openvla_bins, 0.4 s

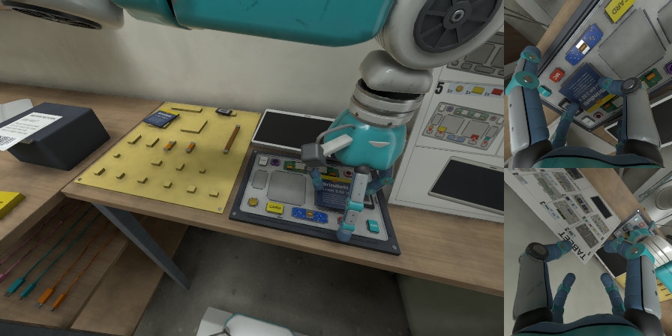R 259 -253 75, 27 64 72, -94 1 35, 60, tips 0 -37 123, 36 0 123, 0 36 123, -36 0 123. L 134 30 295, 0 70 71, -97 -16 16, 43, tips 0 28 123, 79 0 120, 0 -29 123, -79 0 120. Base. Head 13 46. Camera 259, 0 -70 -72

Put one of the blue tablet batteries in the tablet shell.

128 128 128 128 128 128 121 128 128 128 128 128 128 128 128 128 128 128 128 128 129 129 128 128 128 58 128 128 128 128 128 128 128 128 128 128 128 128 128 128 128 128 128
